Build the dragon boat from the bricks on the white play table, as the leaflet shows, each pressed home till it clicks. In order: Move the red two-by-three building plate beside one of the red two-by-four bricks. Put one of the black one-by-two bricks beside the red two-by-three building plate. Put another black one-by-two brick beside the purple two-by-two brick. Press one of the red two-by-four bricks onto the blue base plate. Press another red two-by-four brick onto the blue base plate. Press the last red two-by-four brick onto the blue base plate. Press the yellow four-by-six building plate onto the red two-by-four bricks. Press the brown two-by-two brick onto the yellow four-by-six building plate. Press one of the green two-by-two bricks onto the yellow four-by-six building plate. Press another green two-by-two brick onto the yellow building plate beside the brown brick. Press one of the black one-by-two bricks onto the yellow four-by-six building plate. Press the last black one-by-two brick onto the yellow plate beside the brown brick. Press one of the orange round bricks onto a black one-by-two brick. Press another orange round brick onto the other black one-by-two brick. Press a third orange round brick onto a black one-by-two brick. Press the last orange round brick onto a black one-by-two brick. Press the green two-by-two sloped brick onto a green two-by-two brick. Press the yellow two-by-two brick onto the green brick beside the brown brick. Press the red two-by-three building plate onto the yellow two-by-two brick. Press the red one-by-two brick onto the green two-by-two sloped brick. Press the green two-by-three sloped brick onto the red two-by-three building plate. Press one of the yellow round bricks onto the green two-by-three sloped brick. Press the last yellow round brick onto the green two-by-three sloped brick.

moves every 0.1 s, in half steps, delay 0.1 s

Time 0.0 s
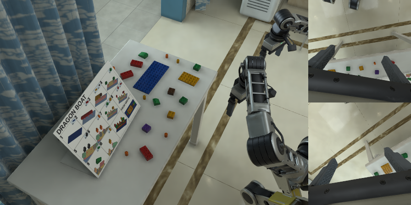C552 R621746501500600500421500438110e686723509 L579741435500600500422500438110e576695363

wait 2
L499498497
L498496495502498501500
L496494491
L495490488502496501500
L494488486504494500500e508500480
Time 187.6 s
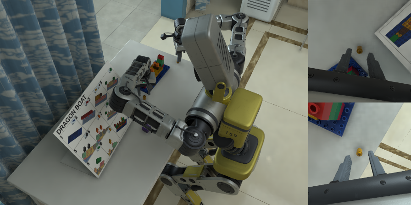C552 R531809570500600500486500599040e603752573 L486809506500600500401500486037e468734439

L500502500
L500518500
L500534500
L500536500
L500528500
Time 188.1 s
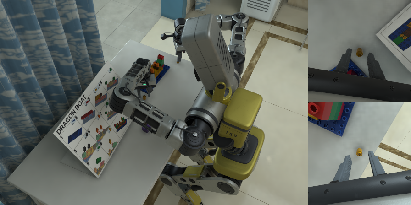C552 R531809570500600500486500599040e603752573 L485814506500600500401500486037e468736439

L500518500
L500510500
hold
hold
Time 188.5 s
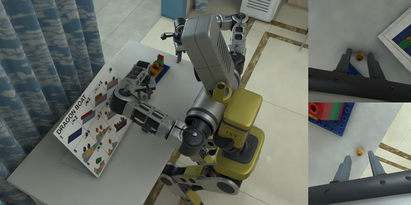C552 R531809570500600500486500599040e603752573 L485817506500600500401500486037e468739440

hold
L500500500500500500463
hold
hold
hold
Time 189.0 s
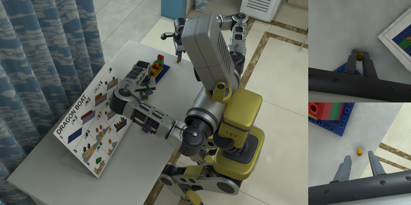C552 R531809570500600500486500599040e603752573 L485817506500600500401500486015e468739440

L500484500
L500458500
L500432509500490500500e508460497
L501414523500472500500e518454509
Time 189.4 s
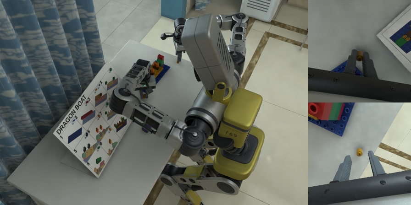C552 R531809570500600500486500599040e603752573 L485813506500600500401500486015e468737439

L504410540500454500500e527456521
L506420550500440500500e536464535
L505436555500436500500e540474541
L505454552500438500500e539486543
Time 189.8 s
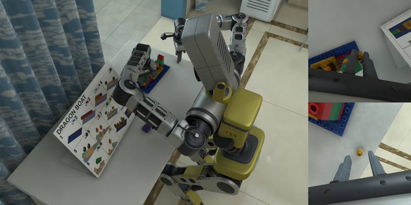C552 R531809570500600500486500599040e603752573 L486793515500600500413500450015e476726446

L505472547500444500500e536496539
L503488542500450500500e533502535
L502508530500462500500
L502528519502478501500
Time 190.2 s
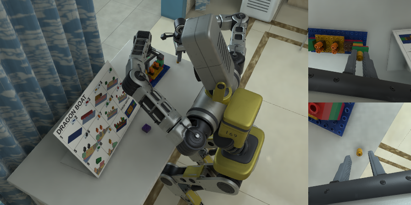C552 R531809570500600500486500599040e603752573 L487788524501600499437500422015e482726453

L502532510502490501500
L501518503500496500500
hold
hold
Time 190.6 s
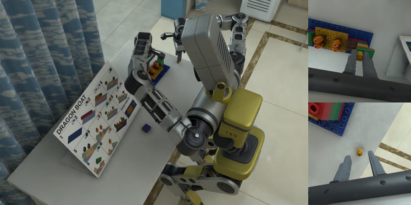C552 R531809570500600500486500599040e603752573 L487793527500600500447500415015e483729455

R500500500500500500497 L497504501502500501500
L497508501501500503500
L497506501
R500504500 L498502499
